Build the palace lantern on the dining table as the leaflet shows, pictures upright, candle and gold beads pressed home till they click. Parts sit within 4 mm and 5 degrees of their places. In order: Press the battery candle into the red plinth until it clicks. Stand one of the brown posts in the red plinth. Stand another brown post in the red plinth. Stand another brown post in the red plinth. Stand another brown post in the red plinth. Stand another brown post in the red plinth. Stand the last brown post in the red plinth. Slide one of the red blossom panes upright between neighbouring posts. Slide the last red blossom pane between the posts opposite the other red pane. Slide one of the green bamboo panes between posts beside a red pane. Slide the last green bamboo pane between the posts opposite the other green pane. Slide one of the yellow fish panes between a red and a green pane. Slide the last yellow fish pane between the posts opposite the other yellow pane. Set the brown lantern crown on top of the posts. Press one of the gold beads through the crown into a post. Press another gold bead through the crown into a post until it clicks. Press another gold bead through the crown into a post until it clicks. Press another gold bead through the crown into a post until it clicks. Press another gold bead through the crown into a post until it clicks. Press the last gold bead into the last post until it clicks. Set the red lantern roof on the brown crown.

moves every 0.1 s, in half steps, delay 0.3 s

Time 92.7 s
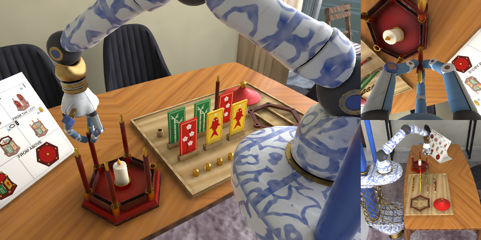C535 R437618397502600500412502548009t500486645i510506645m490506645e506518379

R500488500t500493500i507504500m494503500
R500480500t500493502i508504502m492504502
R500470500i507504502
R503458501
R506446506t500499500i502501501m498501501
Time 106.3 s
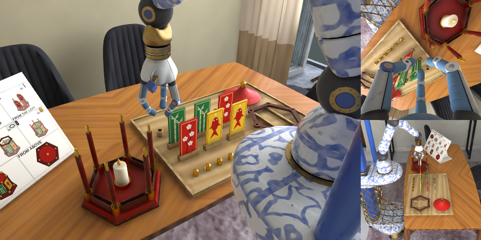C535 R489600405500600501424499565026t500479647i518510647m482510646e545485377

R547540537500526500500
R536540530500518500500
R521536518500510500500
R511528509500506500500
R503516503
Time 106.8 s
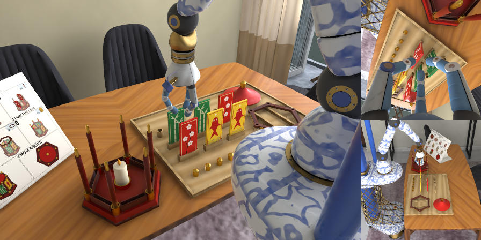C535 R502608415500600501443499582026t500479647i518510647m482510646e546486382

hold
R500502500
hold
hold
R498520501
R496536501
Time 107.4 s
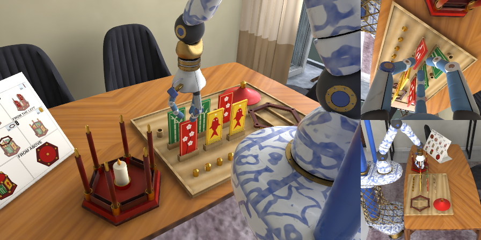C535 R505614418500600500448500585026t500479647i518510647m482510646e544488385

R496540501
R498532501
R500518500
hold
hold
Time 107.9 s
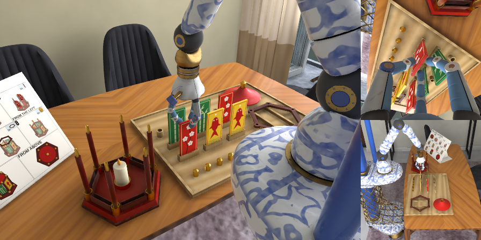C535 R504621418500600500448500585026t500479647i518510647m482510646e540491389

R502504499t500503500i497499500m502499500
Rt500505500i495498500m504498500
R501504497t500505500i495497500
R501504497t500505500i495497500m504498500
Rt500505500i495497500m504498500
R500502500t500505500i495497500m504498500
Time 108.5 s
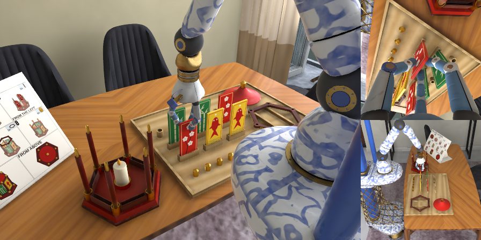C535 R505622418500600500448500585018t500483647i514509647m485509646e539492389

R500500500t500505500i495497500m504497500
R500498500t500500499i499499499m504497500
Rt500499499m505497500
R500498500m506496499
R500492500t500508497i491494496m507495496
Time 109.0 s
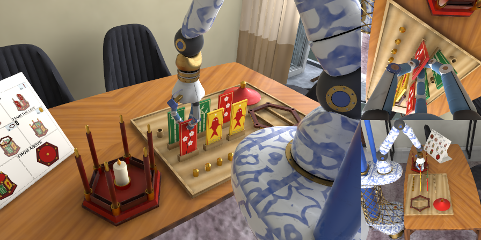C535 R505621418500600500448499585009t500487648i510507648m489507647e539491389

R500482500t500521489i477486484m519488484
R502470499t500530481i468481472m529482472
R500458500t500531478i469480469m531480468
R499436498
R497416497t500529479i469480468m531481468
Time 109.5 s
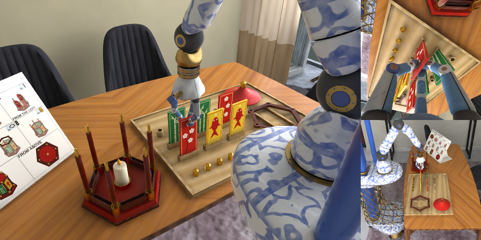C535 R505618418500600500448499585002t500488646i505505645m494505646e541490387

R489406493499502498500t500529480
R480406490499506498500
R467410484497512499500
R454416478498516501500
R440426472498522501500
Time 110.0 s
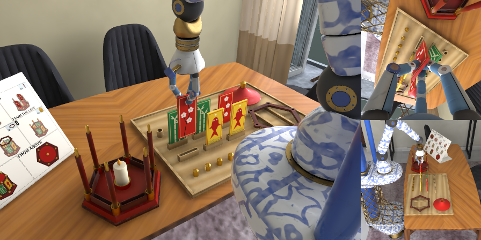C535 R503597417500600501449499586000t500489646i505505645m495505645e550483378

R429436467498528501500
R424450465497532499500
R424462463497534499500
R426472462498536501500
R427476460499536503500
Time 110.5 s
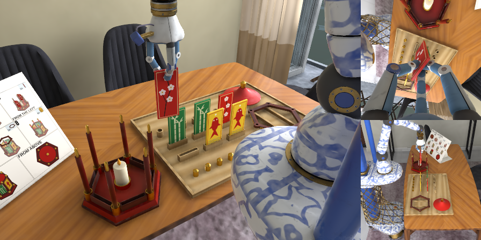C535 R486575409500600500470500595000t500489646i504505645m495505645e551481371

R433480453499534503500
R439480447498534501500
R447482440498536501500
R454486433499536503500
R459496430501534502500
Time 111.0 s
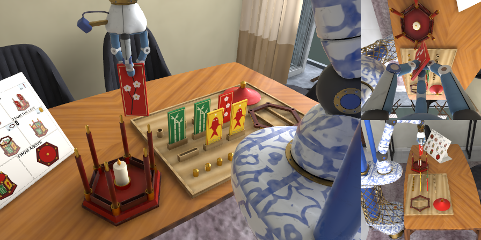C535 R467568397500600499503501600000t500489646i504505645m495505645e541484371

R459506432498530501500
R461522437498528501500
R466538444498526501500
R470554451499520503500
R475568458499516503500
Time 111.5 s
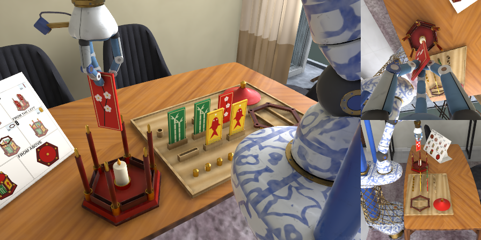C535 R456567381500600499530501595000t500489646i504505645m495505645e536486367

R480582467500512500500
R485594474500510500500
R490600482501506502500
R494598489499504503500
R496588495
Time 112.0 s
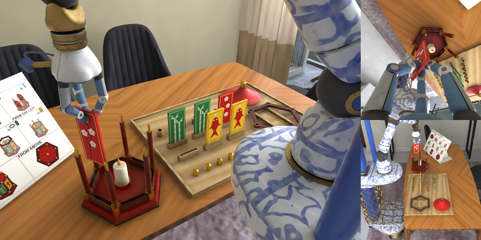C535 R449584369500600499546501589000t500489646i504505645m495505645e526492363

R497574499
R500554500501500502500
R502536499
R503518501
R501508502
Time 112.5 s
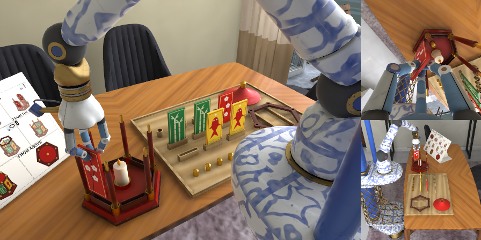C535 R448608367499600498548502588000t500489646i504505645m495505645e516501363

hold
hold
hold
R500502500502500499500
R496506501504500499500
R496510501506498498500
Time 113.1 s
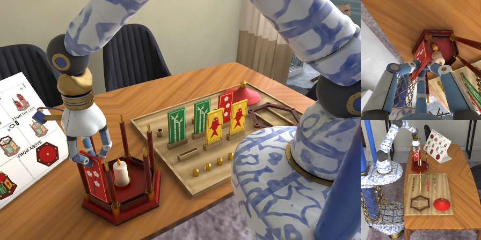C535 R448611367499600499548502588000t500489646i504505645m495505645e515501363

R499514503
R500514500
R500514500
R500512500
R500512500
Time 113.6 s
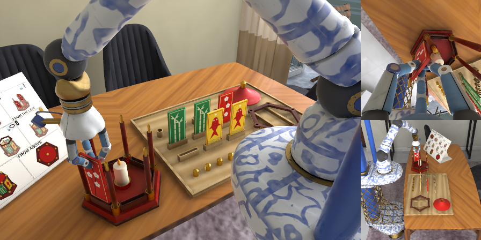C535 R447613367500600501547499588000t500489646i504505645m495505645e513503362

R500514500
R500514500
R500512500
R500512500
R500514500
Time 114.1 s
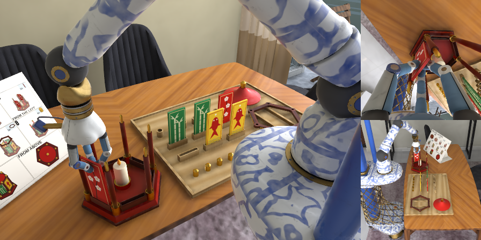C535 R447616367500600501547499588000t500489646i504505645m495505645e512504362

R500514500
R500510500
R500502500
hold
hold
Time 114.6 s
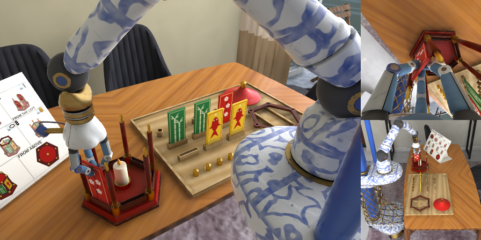C535 R447618367500600501547499588000t500489646i504505645m495505645e511506362

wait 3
Rt500527481i470480470m530481470
Rt500514492i484489488m516490488
R501500502t500499500i499500500m501500500
Ri501500500m499500500
R500500500t500499500i501501500m499501500
R500498500t500499499i501501499m499501499
R500492500t500498499i502501499m498501499
R502470499t500491499i510504500m491504500
R503450501t500492500i510504501m491504501
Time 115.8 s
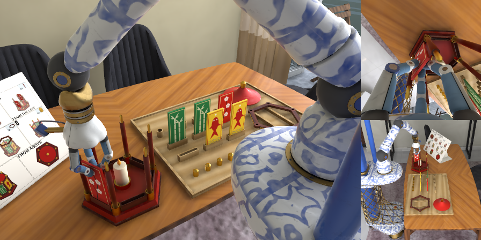C535 R447618368500600501547499588006t500486647i506507646m492506646e511505362

R511442509499498498500t500496501i509503502
R522448522499494498500m496502501
R540456541500490500500
R556466559500484500500
R569478571499480498500m499500500
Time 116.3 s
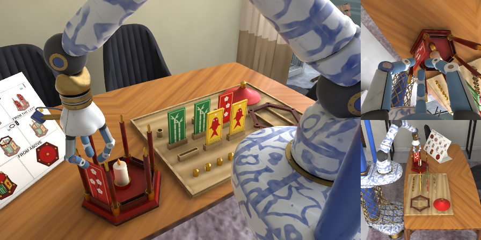C535 R449607369500600501546499589025t500478646i517510646m483510646e518499363

R573488576499478498500
R576494578499476498500
R576500579501474497500
R576504579501474497500
R576506579499474498500
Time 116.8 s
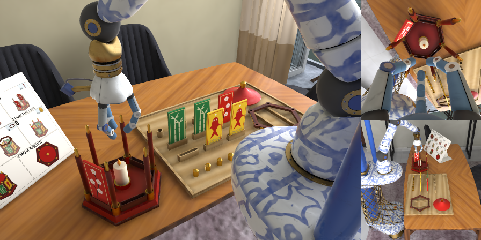C535 R465599386499600501531500595026t500479647i518511647m482511647e532489370

R578508579499472498500
R578508579502472499500
R576510579502472499500
R576510578501472497500
R576512578501470497500
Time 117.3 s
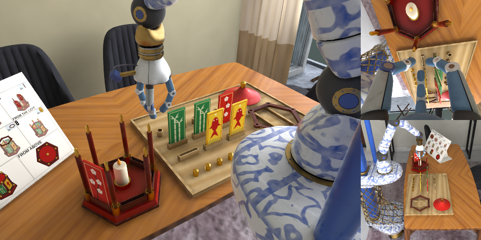C535 R486600407500600500506500600026t500479647i518511647m482511647e543486378

R577512577499472498500
R578514579499472498500
R576514579501472497500
R576516578502474499500
R576518578502476499500
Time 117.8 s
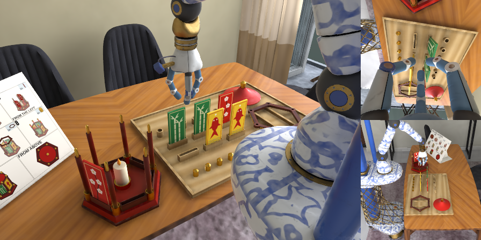C535 R505602426500600500482500598026t500479647i518511647m482511647e549485384

R576520578501476497500
R572522574501478497500
R563526565500482500500
R552528554500486500500e528518537
R535528534502490499500
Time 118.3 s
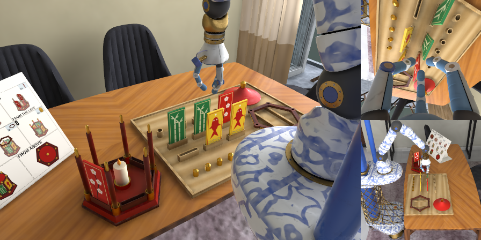C535 R528607449500600499456501590026t500479647i518511647m482511647e557490398

R519526519
R507516508502498499500
hold
hold
hold
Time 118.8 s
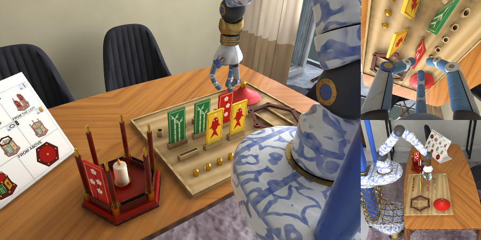C535 R538613459500600499448501585026t500479647i518511647m482511647e561494405

hold
R499520498
R499536496
R499540498
R500532500
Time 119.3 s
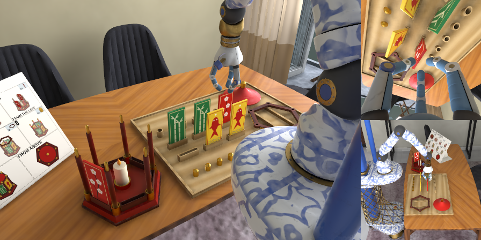C535 R538615459500600500448500585026t500479647i518511647m482511647e561495406

R500520500
hold
hold
hold
R501502497t500505500i496497500m504497500
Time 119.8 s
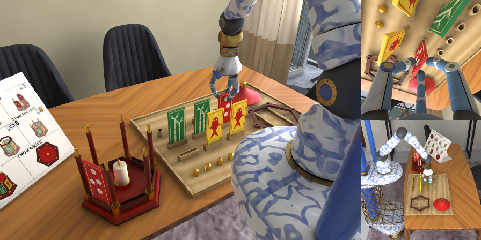C535 R538621459500600500448500585026t500479647i518511647m482511647e559498410

R501504497
Rt500505500i495497500m504497500
R502504499t500505500i495497500m505498500
Rt500505500i495497500m505498500
Rt500505500i495497500m505498500
R499500498t500500499i499499500m505497500
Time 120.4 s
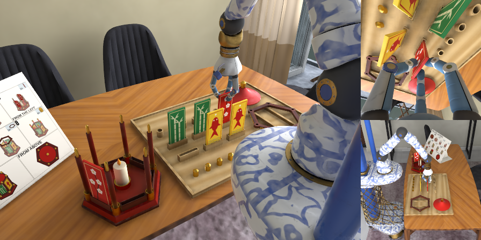C535 R538622458500600500448500585016t500484647i514508647m485508647e559498410

Rt500499499m505496499
R500500500m505496499
R500498500t500507497i492495495m507495496
R500490500t500519490i477487484m519488485
R500482500t500528482i468482472m529482472
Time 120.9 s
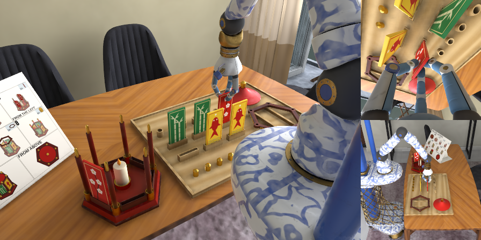C535 R538621458500600500448500585009t500486647i511506647m491506647e559498409

R500470500t500530479i469481470m531480468
R500458500i469481469m531481469
R500434500t500528481m531481468
R500410500
R499402498
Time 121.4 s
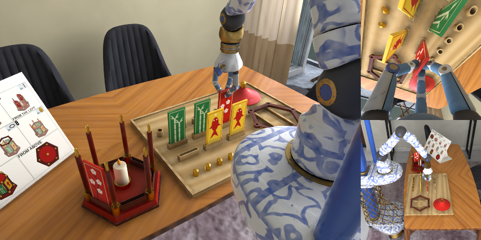C535 R538616458500600500448500585000t500489645i505504644m495504645e561494405

R495402498
R483408493498504501500
R466416486498510501500
R444434479498516501500
R425452473500522500500
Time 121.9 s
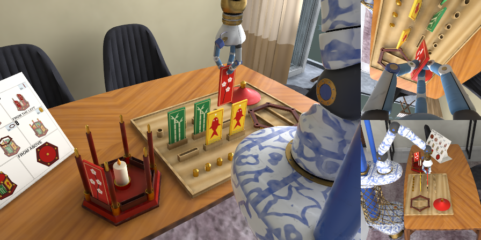C535 R538594458500600500448500585000t500489645i505504644m495504645e564487395

R413474469498528501500
R407492464498532501500
R407504463498534501500
R407508458498536501500
R412510452499536503500
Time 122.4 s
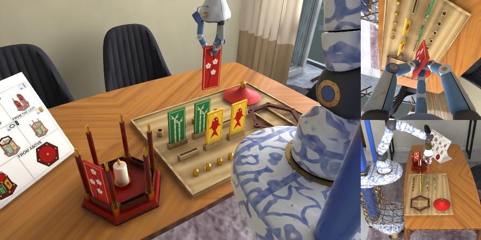C535 R522577452500600500463500593000t500489645i505504644m495504645e560484387

R418512446499536503500
R424510440499538503500
R426510434501538502500
R432510426500536500500
R438512418498536501500
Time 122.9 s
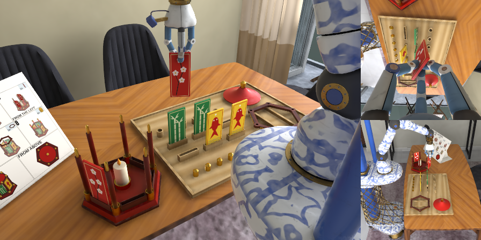C535 R495579439500600499499501600000t500489645i505504644m495504645e549486386

R441518415499534503500
R443524416499532503500
R448538423498530501500
R456552433498526501500
R465572449499518503500
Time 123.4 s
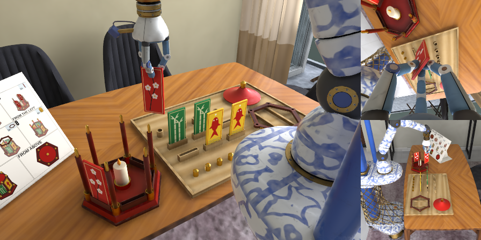C535 R478582418499600499532501595000t500489645i505504644m495504645e541487379

R477584465499510503500
R490584482500506500500
R496576495
R500558500
R500540500
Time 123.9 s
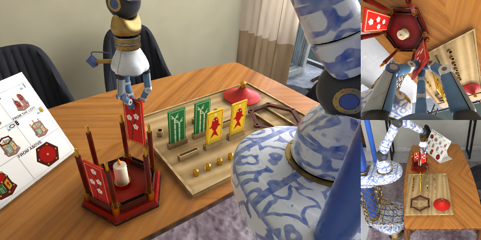C535 R468600403499600498548502587000t500489645i505504644m495504645e530493379

R500520500
hold
hold
hold
hold
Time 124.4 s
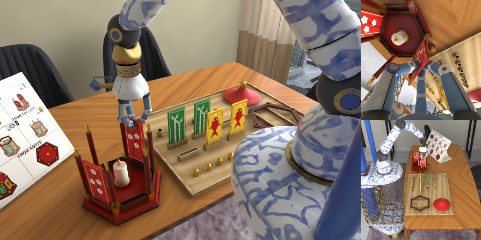C535 R467611403499600499549501587000t500489645i505504644m495504645e526496381

R504502499
R508504497503500497500
R508508497
R504512499
R501514502
R500514500
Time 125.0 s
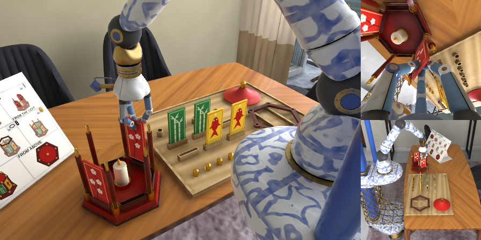C535 R468611403500600500549500587000t500489645i505504644m495504645e526496380

R500512500
R500512500
R500514500
R500514500
R500514500
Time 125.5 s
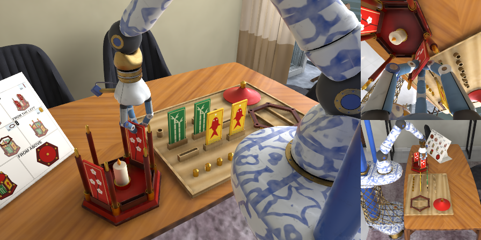C535 R469614403501600500549500587000t500489645i505504644m495504645e525497380

R500512500
R500512500
R500514500
hold
hold
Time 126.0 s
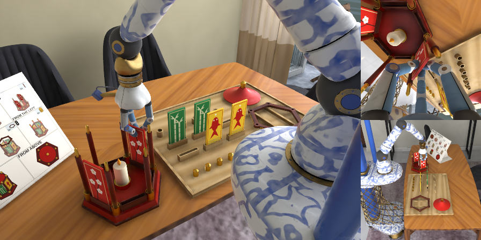C535 R469617403501600500549500587000t500489645i505504644m495504645e523499381

R500502500
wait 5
Rt500517491i481488486m519488485
R500500500t500502499i498499499m502499499
Rt500499500i501500500m499500500
R500500500t500499500i501500500m499500500
R502498499t500499499i501500499m499500499
R502494499t500498499i502501499m499501499
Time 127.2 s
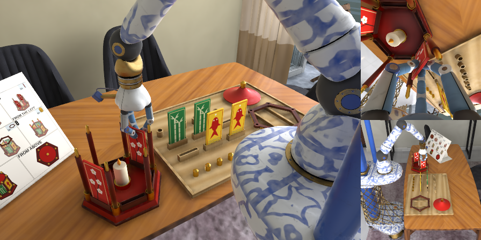C535 R469618403501600500549500587003t500487646i506505645m494505646e523499381

R500488500t500492499i509504500m491505500
R500480500t500491500i509504501m490505501
R500472500t500495501i508504502
R503466501t500500501m495502501
R510464511500492500500i503501501
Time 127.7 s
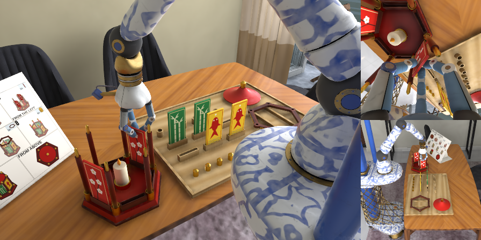C535 R469615403500600500549500587020t500479645i514509645m487509646e524498380

R521466523500482500500
R528476531500472500500m499500500
R531488536499466498500
R533496535501464497500
R533500535502464499500
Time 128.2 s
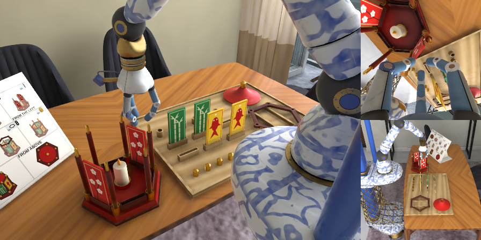C535 R472606406500600500541500591026t500479646i518511646m482511647e529494380

R530502532500464500500
R528504533500464500500
R528504533500464500500
R530504532500464500500
R530506532499464498500
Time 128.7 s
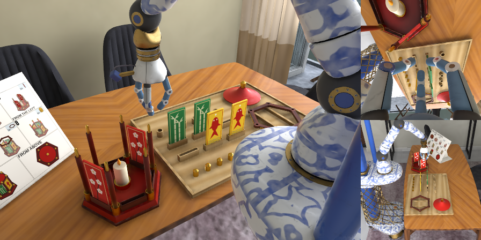C535 R480605415500600500508500600027t500479646i518511646m481511646e536492385

R528508533501464497500
R529510534502464499500
R531514536500464500500
R534522537500464500500
R533528535500468500500
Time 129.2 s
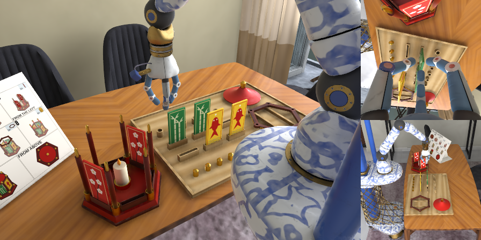C535 R489606425500600501471500596027t500479646i518511646m481511646e541492391

R524530526500478500500
R512528515500488500500
R504518505
hold
R502502499
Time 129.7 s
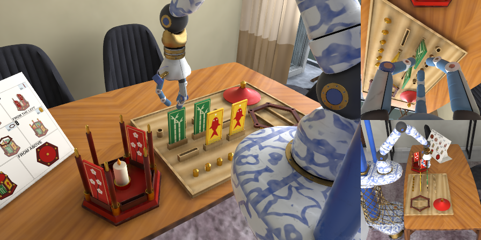C535 R496613432500600500448500585027t500479646i518511646m481511646e544495398

hold
hold
R499520503
R496538506
R496542506
R498532501502500499500
